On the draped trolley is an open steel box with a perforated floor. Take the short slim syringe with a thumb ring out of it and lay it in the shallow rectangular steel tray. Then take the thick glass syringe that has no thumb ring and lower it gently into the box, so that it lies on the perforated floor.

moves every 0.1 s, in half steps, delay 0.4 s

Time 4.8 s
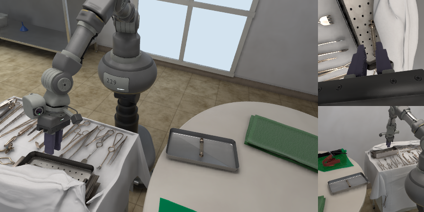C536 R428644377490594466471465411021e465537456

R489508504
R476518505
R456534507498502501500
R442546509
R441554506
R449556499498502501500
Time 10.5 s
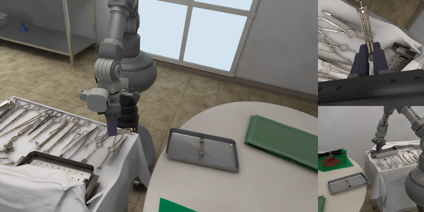C536 R476639401508598481539480410014e478519469

R639502551502446501500
R639504551502446501500
R641514551502446501500
R639524551502446501500
R637538552502446501500
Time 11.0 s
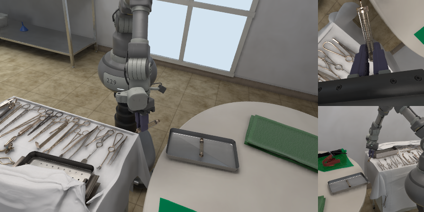C536 R505639412513598487571481432014e489516473

R634548549501448502500
R621556547500454500500
R606556539500460500500
R580550530500470500500
R556538520500478500500
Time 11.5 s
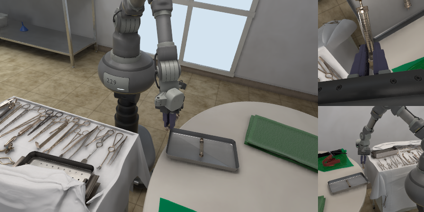C536 R531643421515599493590484460014e501521474

R533522513
hold
hold
R502500501
hold
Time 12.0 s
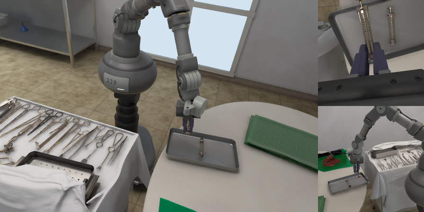C536 R548653427515599497597485482014e510529473

hold
R500508492
R499520482
R496538466
R496554453
R497566451
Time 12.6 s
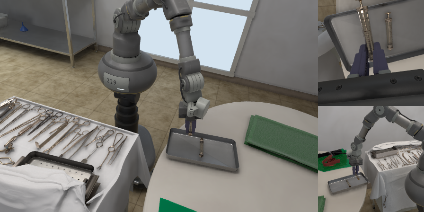C536 R550654428515599497597484484014e510529472

R500572454
R503570468
R505562482
R504546493
R504530499
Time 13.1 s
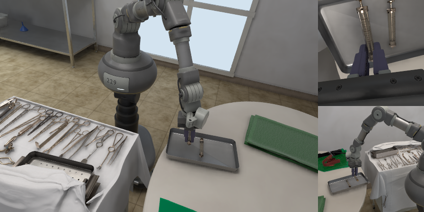C536 R549662421515599497597484484014e511537468

R502516499
hold
hold
hold
R500502500500500500518
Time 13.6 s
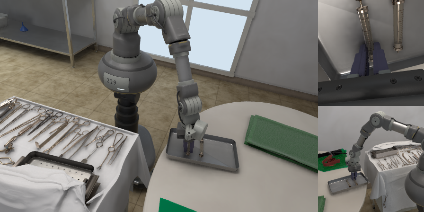C536 R550673418515599497597484483014e512548463

hold
hold
hold
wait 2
R500496500
R498486501
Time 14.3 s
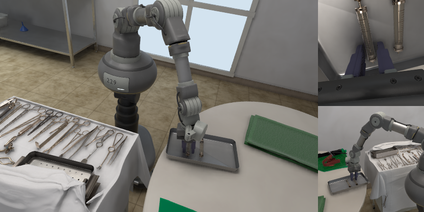C536 R550673418516599497597484483032e512548463

R499472502
R508456506501500504500
R524448511500500508500
R550456518503500516500
R567472521502500520500
R574498523505500522500
R569518521504500520500
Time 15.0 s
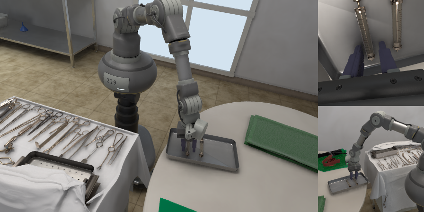C536 R550669418515599498597485483032e513545465

R551534516502500514500
R532544509
R514544506499500504500
R504540501
R502526501
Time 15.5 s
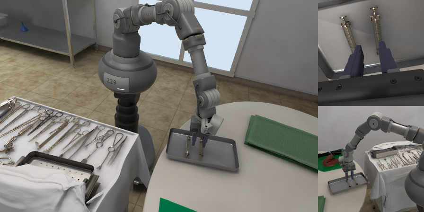C536 R562666422503600500599497483032e526550472

hold
hold
hold
R500500500
hold
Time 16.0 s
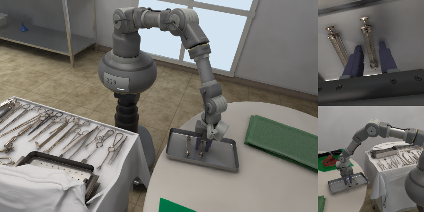C536 R565674423500600500599500483032e529557472

R500500500500500500497
hold
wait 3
R500498500500500500497
hold
R500498500500500500497
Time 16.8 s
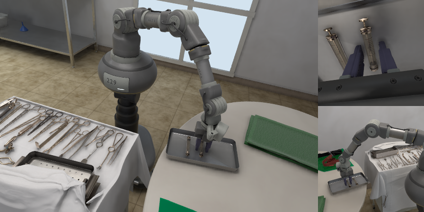C536 R565674423500600500599500483029e529557472

hold
R498500501500500500497
hold
R498500501500500500497
hold
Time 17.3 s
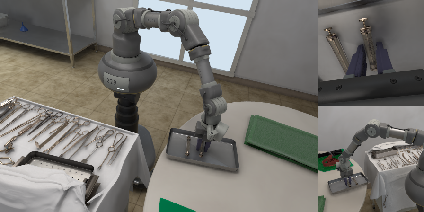C536 R565674423500600500599500483023e529557472

R500500500500500500497
hold
hold
hold
hold
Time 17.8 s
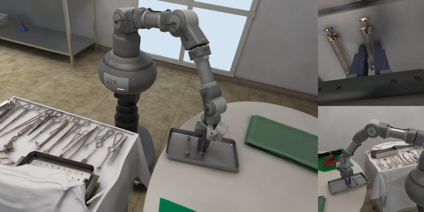C536 R565674423500600500599500483016e529557472

R498484501
R496466499
R491436497500498500500
R484410496500496500500
R475388493500492500500
R461376489500488500500
R438380481500482500500e451406511
R413394475500474500500
